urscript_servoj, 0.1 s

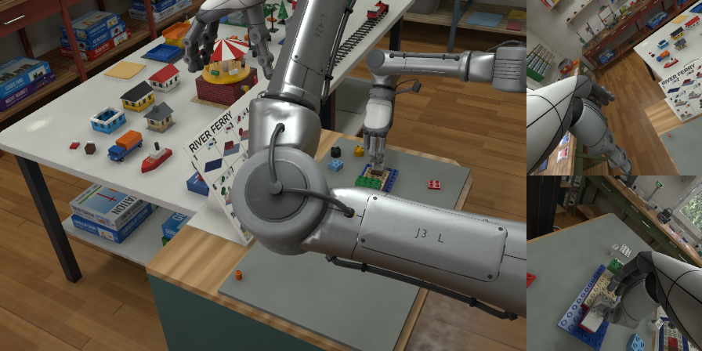R joints 33 60 -29 61 104 -89 -99, 561 -542 104, 0 0 -100, -5 100 0, 29, tips 15 28 134, 26 72 135, 7 73 135, -11 43 72. L joints 88 25 -38 95 52 -116 67, 675 -5 599, 0 0 -100, -100 0 0, 104, tips 9 10 133, 25 -112 135, 6 -113 135, -11 -113 131. Torso joints 913. Base. Camera 293 661 957, 37 -71 -60, -90 -42 -6
servoj([0.5697, 1.0516, -0.5000, 1.0630, 1.8202, -1.5492, -1.7335]) # right
rq_move(185) # right
set_thumb([0.015, 0.028, 0.134]) # right
set_index([0.026, 0.072, 0.135]) # right
set_middle([0.007, 0.073, 0.135]) # right
set_ring([-0.011, 0.043, 0.072]) # right
servoj([1.5381, 0.4353, -0.6698, 1.6628, 0.9086, -2.0224, 1.1678]) # left
rq_move(0) # left
set_thumb([0.009, 0.010, 0.133]) # left
set_index([0.025, -0.112, 0.135]) # left
set_middle([0.006, -0.113, 0.135]) # left
set_ring([-0.011, -0.113, 0.131]) # left
set_torso([0.913])
set_base([0.000, 0.000, 0.0000])

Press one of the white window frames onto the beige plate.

servoj([0.5722, 1.0403, -0.5032, 1.0425, 1.8119, -1.5454, -1.7480]) # right
rq_move(192) # right
set_thumb([0.015, 0.030, 0.134]) # right
set_index([0.026, 0.070, 0.135]) # right
set_middle([0.007, 0.072, 0.135]) # right
set_ring([-0.011, 0.043, 0.070]) # right
set_base([0.000, 0.000, 0.0004])
